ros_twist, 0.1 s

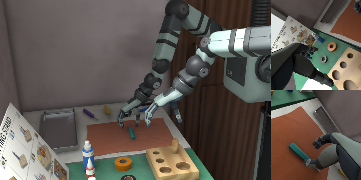R 529 -84 45, 1 -2 -100, 100 -7 1, 43, tips 13 12 105, 20 68 105, 5 67 105, -9 34 55. L 468 195 186, 0 0 -100, -99 17 0, 81, tips 13 10 103, 18 -89 104, 3 -89 105, -11 -90 102. Base. Camera 740 1089 639, -19 -92 -35, -98 21 -2

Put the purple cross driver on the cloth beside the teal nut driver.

right_twist: {linear: {x: 0.099, y: -0.163, z: 0.060}, angular: {x: 0.01, y: -0.03, z: 0.20}}
right_gripper: {position: 0.044}
right_thumb: {thumb_x: 0.000, thumb_y: 0.000, thumb_z: 0.000}
right_index: {index_x: 0.000, index_y: 0.000, index_z: 0.000}
right_middle: {middle_x: 0.000, middle_y: 0.000, middle_z: 0.000}
right_ring: {ring_x: 0.000, ring_y: 0.000, ring_z: 0.000}
left_twist: {linear: {x: 0.000, y: 0.000, z: 0.000}, angular: {x: 0.00, y: 0.00, z: 0.00}}
left_gripper: {position: 0.081}
left_thumb: {thumb_x: 0.000, thumb_y: 0.000, thumb_z: 0.000}
left_index: {index_x: 0.000, index_y: 0.000, index_z: 0.000}
left_middle: {middle_x: 0.000, middle_y: 0.000, middle_z: 0.000}
left_ring: {ring_x: 0.000, ring_y: 0.000, ring_z: 0.000}
cmd_vel: {linear: {x: 0.000, y: 0.000}, angular: {z: 0.00}}
